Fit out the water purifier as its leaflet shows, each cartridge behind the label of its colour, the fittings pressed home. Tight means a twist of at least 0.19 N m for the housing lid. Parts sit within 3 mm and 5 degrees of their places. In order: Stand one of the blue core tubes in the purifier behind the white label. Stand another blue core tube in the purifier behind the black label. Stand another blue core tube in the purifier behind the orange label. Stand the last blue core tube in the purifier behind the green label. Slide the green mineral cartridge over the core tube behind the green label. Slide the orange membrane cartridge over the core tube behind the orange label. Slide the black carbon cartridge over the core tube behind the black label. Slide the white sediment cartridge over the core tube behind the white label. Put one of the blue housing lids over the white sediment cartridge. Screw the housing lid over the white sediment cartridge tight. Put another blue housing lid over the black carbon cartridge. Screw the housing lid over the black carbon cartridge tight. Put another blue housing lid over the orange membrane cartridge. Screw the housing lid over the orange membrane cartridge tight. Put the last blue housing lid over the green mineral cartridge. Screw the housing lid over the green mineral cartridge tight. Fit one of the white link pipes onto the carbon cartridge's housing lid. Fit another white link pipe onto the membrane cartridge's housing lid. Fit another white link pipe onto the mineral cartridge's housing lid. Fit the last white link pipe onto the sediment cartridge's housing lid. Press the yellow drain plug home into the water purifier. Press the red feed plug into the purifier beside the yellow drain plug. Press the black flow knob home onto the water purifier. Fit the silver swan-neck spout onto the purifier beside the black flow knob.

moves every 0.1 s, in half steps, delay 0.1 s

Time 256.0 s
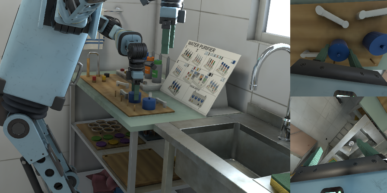C517 R520553547500600500519500598110e473502486 L495632676500600500519500402058e459561743

L500458506500498500500
L506436528500492500500
L508422552500480500500
L511420579498456501500
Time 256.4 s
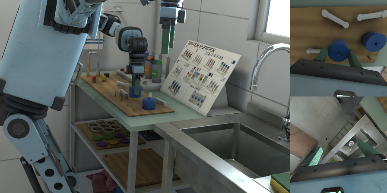C517 R520553547500600500519500598110e473502486 L496621680500600500523500403058e456554747

L514430599498432501500e442452544
L516442605500418500500e441458538
L518452604500412500500e448468527
L517458600501410502500e451474524
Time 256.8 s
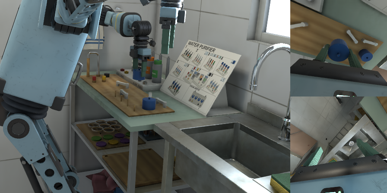C517 R520553547500600500519500598110e473502486 L500607701500600499569499428058e443545756

L516462596500410500500
L515466595500410500500
L515466595500408500500
L515466595500410500500
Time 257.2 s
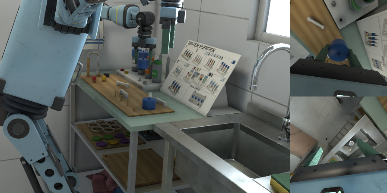C517 R520553547500600500519500598110e473502486 L504599722500600499599500488058e435541759

L516466596501410502500
L516464598501410502500
L517464600500410500500e494484502
L517466607502412499500e503482501
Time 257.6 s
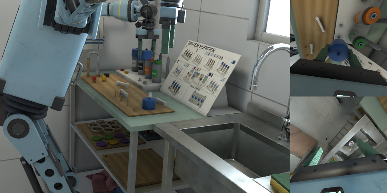C517 R520553547500600500519500598110e473502486 L508591743499600499584501554058e433539760

L516470609502418499500e510486498
L516484598500440500500e518494496
L515496582500464500500
L509520550503484501500
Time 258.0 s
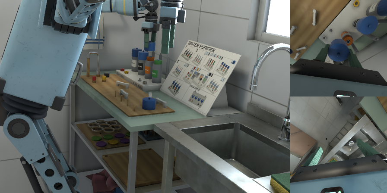C517 R520553547500600500519500598110e473502486 L512586765500600499545501589058e436537760

L506530523502496499500
L502528506
L500518500
hold
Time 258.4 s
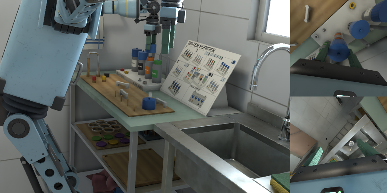C517 R520553547500600500519500598110e473502486 L513591770500600499541501591058e437538759

L500502500
hold
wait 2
L501514497504494499500
L501528496509486497500
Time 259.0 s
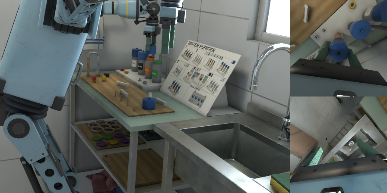C517 R520553547500600500519500598110e473502486 L513592770500600500541500591058e436539759

L499534496512484498500
L499534496512484498500
L501528497508488497500
L500522500
